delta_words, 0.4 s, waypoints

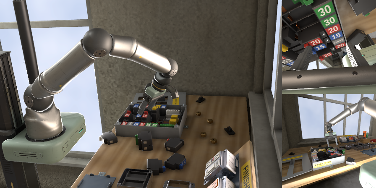R -22 584 1336, -48 86 13, -50 -15 -85, 72. Camera 703, -3 36 93, 100 7 0

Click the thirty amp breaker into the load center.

R left 6 down 17 near 79 tipnear 16 cw 32 tipright 15
